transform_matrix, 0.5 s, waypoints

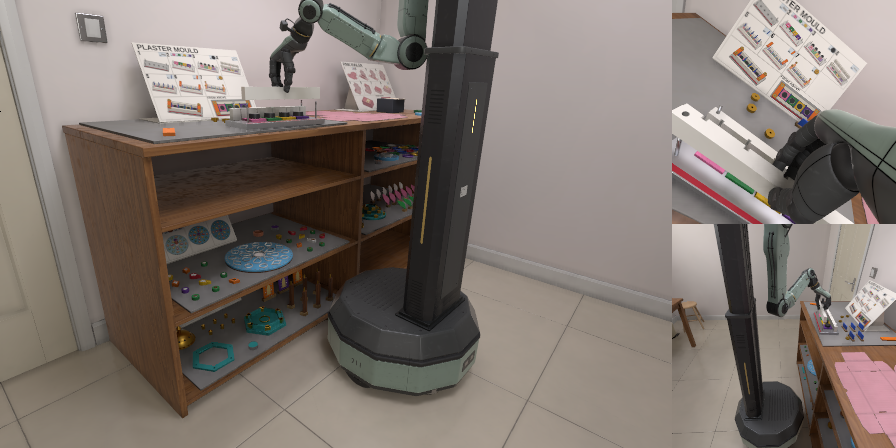R 394 256 1019, 0 0 -100, 100 -6 0, 15, tips 20 39 148, 31 73 150, 8 73 150, -14 51 67. Base. Camera -679 1173 1045, 62 -70 -35, -74 -67 2
matrix: 0.060 0.998 -0.002 0.394 0.998 -0.060 0.000 0.256 -0.001 -0.002 -1.000 1.019; gripper: 0.015; thumb: 0.020 0.039 0.148; index: 0.031 0.073 0.150; middle: 0.008 0.073 0.150; ring: -0.014 0.051 0.067
base: 0.000 0.000 0.000

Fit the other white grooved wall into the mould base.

matrix: 0.069 0.998 0.003 0.394 0.998 -0.069 -0.012 0.256 -0.011 0.004 -1.000 1.013; gripper: 0.000; thumb: 0.022 0.064 0.139; index: 0.029 0.061 0.145; middle: 0.007 0.061 0.144; ring: -0.014 0.050 0.068
